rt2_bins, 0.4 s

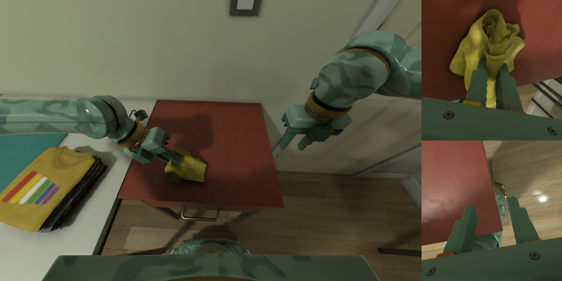R 410 -224 907, -1 0 -100, -5 -100 0, 39. L 395 114 845, -3 -51 -86, -5 -86 51, 11. Base. Head 0 55. Camera 199 0 1228, 57 0 -82, 0 -100 0

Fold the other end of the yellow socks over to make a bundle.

0 128 128 128 128 128 128 165 129 149 109 127 128 128 241 128 128 128 128 128
